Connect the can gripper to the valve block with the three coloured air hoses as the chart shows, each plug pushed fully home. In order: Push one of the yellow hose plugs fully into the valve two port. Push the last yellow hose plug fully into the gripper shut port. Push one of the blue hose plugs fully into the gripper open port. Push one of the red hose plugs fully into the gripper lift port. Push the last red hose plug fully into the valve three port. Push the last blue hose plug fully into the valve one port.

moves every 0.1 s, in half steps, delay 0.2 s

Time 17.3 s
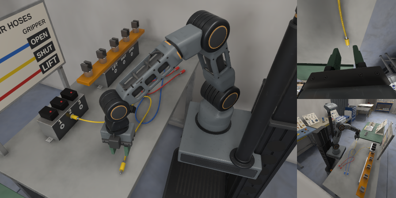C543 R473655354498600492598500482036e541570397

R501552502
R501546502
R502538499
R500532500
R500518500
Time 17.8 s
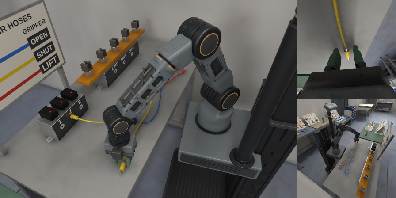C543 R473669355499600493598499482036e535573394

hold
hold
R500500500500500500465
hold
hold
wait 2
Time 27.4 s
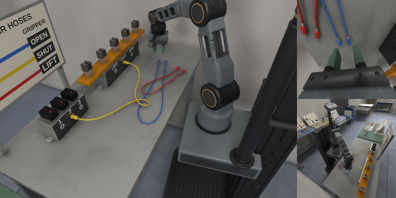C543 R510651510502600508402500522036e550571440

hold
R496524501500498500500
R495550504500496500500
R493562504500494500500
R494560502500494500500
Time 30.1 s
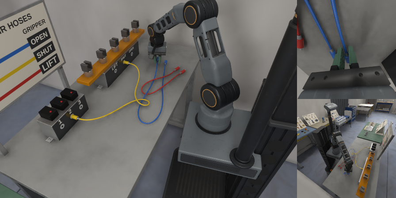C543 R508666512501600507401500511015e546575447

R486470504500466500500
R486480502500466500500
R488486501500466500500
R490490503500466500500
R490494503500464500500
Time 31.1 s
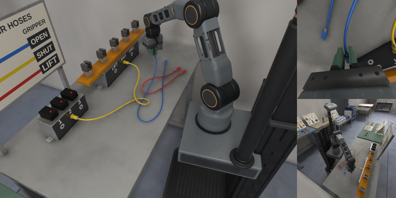C543 R501656513496600507415500447015e546574444

R480504503500466500500
R477506506500466500500
R472510510500464500500
R462514512500466500500
R454520515500468500500
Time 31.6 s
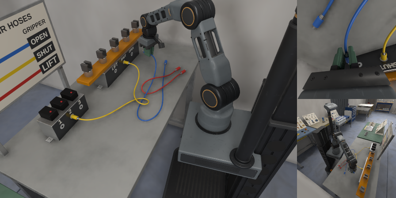C543 R495657514494600505437500422015e543576447

R452522515500474500500
R458520513500482500500
R475512509
R492504502501498502500
hold
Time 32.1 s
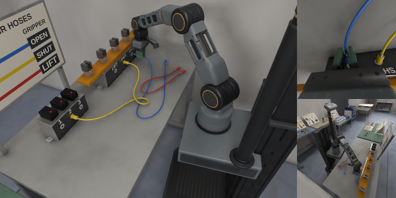C543 R484662518494600503458500409015e536583453

hold
hold
hold
R493498504
R484498509
R480500510
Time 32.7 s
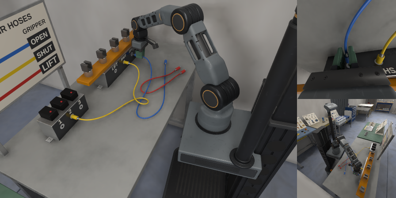C543 R483662518493600503458500409015e535583454

R480500510
R478500510500500500500
R478498510
R480500510
R484500509
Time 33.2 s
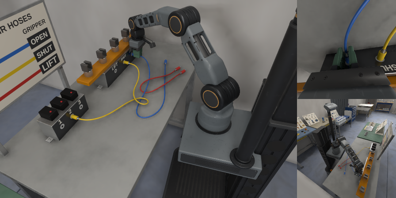C543 R480662519494600502458499409015e532587456

hold
hold
R497500503503500503500
R502500499
R503500497
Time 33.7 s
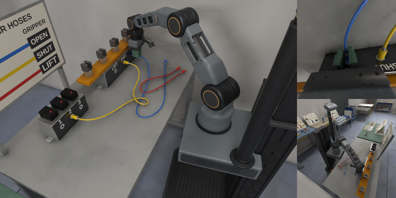C543 R479662520494600502458499409015e532588457

hold
hold
R501498498500500500513
hold
hold
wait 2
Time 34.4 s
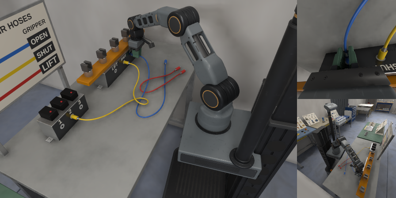C543 R479662520493600503458500409016e532587456

hold
R502496499500500500508
R508476498
R515456494500502500500
R527452486500514500500
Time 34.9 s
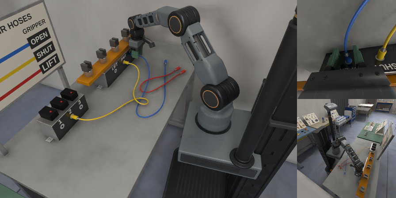C543 R479661520493600503458500409036e533586455

R536458482500526500500
R538474481500532500500
R535490482498536501500
R533498485498536501500
R533498485500536500500
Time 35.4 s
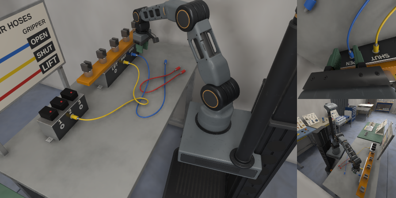C543 R488651516494600505440500420036e539579449

R533498483500536500500
R533500483499536498500
R533500483499536498500
R531500483500534500500
R533500485500534500500
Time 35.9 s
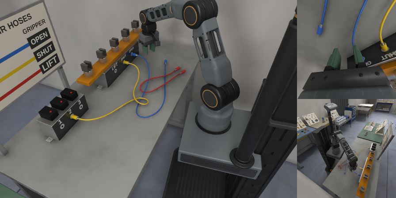C543 R497651511496600506416500445036e545574444

R533500485500536500500
R533498483500536500500
R533498483500536500500
R533500485500536500500
R533500485500536500500
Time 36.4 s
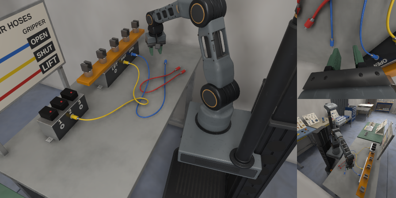C543 R506651507498600507403500477036e550570438

R533500483500534500500
R533498483500534500500
R533498483499536498500
R533500483499536498500
R533500483500536500500
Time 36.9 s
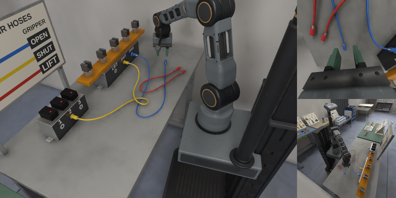C543 R515651502500600508401499511036e554567433

R533500483500536500500
R533500483500536500500
R533500485500536500500
R533498485500534500500
R533498483500534500500
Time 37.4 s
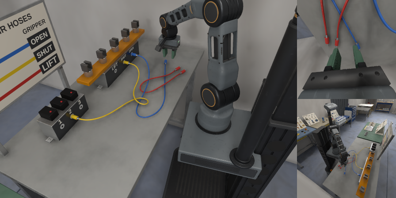C543 R524651497503600507410500545036e559566427

R529500484500532500500
R525500487500528500500
R518500491499520498500
R511498495499512498500
R505500496500506500500
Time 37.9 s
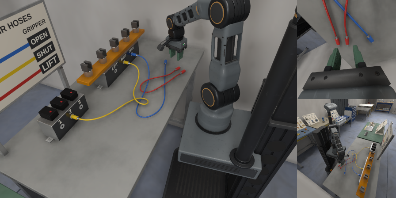C543 R532651493505600506427499569036e562564422

hold
hold
hold
hold
R497526503498502501500
R493552506498504501500
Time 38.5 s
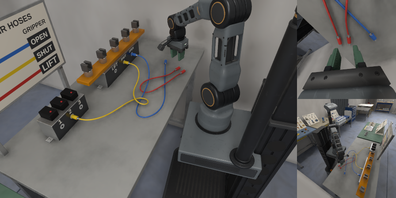C543 R534651493506600506430500572036e563564421

R491562506500506500500
R493560504500506500500
R497554503
R499546502
R500538500
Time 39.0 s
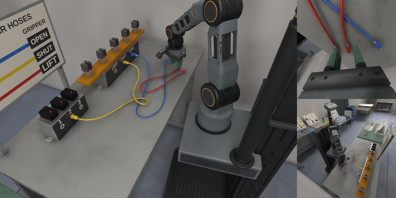C543 R532665494506600504433501575036e559566429

R500532500
R500518500
hold
hold
R500500500501500502465
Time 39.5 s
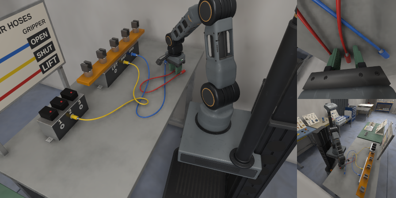C543 R532673494506600505433500575036e556568435

hold
R500500500500500500500
hold
hold
hold
hold
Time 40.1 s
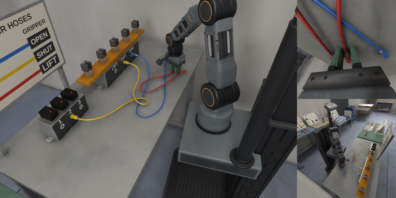C543 R532673494505600505433500575019e556568434

hold
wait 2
R494476502500494500500
R486448504500484500500
R472432503500474500500
R455434504500468500500
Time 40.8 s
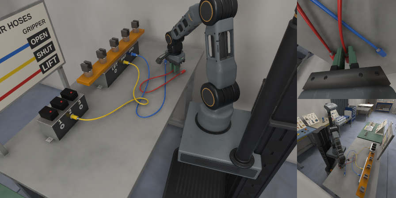C543 R531669495505600505431500572015e557567433

R441450506500464500500
R436470507500464500500
R430488509500464500500
R426496510500462500500
R427500507500462500500
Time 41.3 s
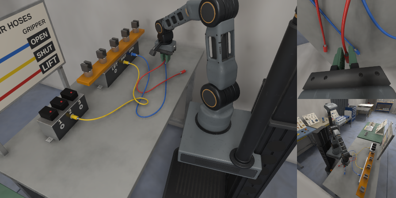C543 R517656496503600507412500547015e556566429

R433500504500464500500
R440500500500464500500
R446500498500464500500
R453502494500464500500
R459500493499464502500
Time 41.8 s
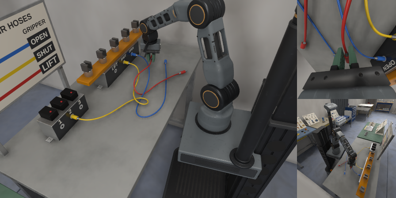C543 R498656497502600507401501513015e548570435

R464500489499464502500
R467500486500462500500
R471500485500462500500
R475500484500464500500
R477500483500464500500
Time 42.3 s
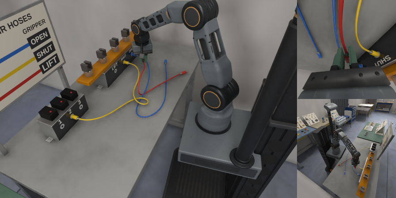C543 R487656494498600507403500477015e543571436

R478500481500464500500
R480500481500464500500
R480500479500464500500
R477502477500464500500
R475506478500464500500
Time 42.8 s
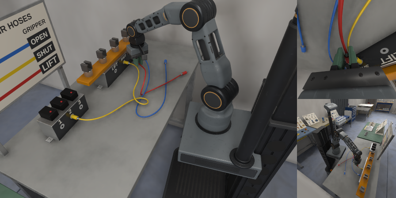C543 R481656489496600506417500445015e541572435

R473508476500464500500
R468508475500464500500
R462514475498464501500
R458520474498464501500
R456522475500470500500
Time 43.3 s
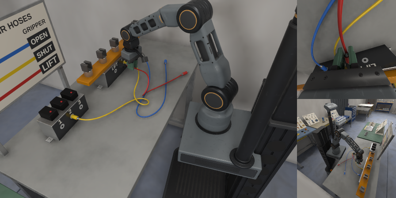C543 R474658482494600505441500419015e538572434

R459520478501480502500
R476512488501490502500
R493504496
hold
hold
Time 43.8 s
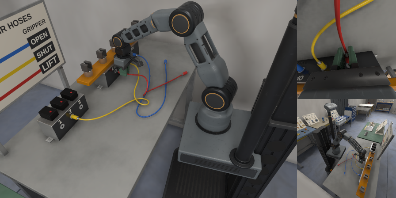C543 R464662477493600503458500409015e532576435

R493500504
R486500508
R482500509
R480500510
R475500513
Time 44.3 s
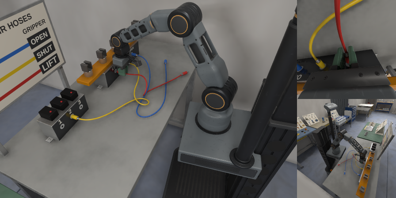C543 R463662478494600503458500409015e531577436

R478500512
R480500510
R486500508
hold
hold
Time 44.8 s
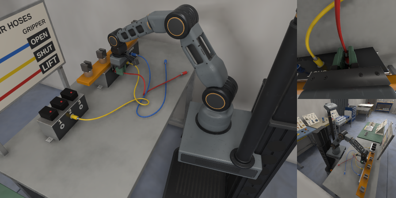C543 R460662479495600502458500409015e528579437

R495500504
R502500499
R504500499
hold
hold
R504500499500500500513
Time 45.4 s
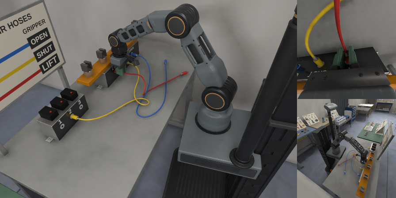C543 R460662479493600503458500409015e529578437

hold
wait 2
R502498499
hold
R503488497500500500508
R511464495
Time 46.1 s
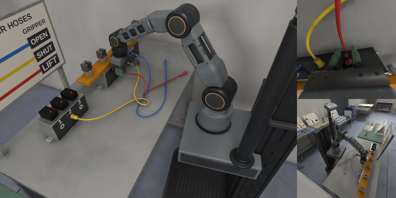C543 R460662479493600503458500409028e529578437

R523450494500506500500
R539452498500520500500
R548466500500530500500
R548484501500534500500
R545496504500536500500
